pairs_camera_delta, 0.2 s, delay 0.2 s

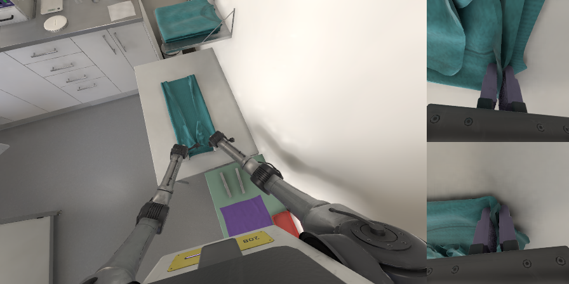R 14 19 958, -4 20 98, 32 93 -17, 8. L -185 85 936, -3 20 98, 31 93 -18, 8. Base. Head -14 72. Camera 933, 0 -31 -95

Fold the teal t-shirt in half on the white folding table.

R: position x=+3 y=+4 z=+3 rotation rx=-0.1 ry=+0.3 rz=-0.1 grip=-2 | L: position x=+0 y=+5 z=+1 rotation rx=-0.1 ry=-0.1 rz=+0.0 grip=-3 | base forward=+0 left=+0 turn_left=+0.0 | head pan=+0.0 tilt=+10.9
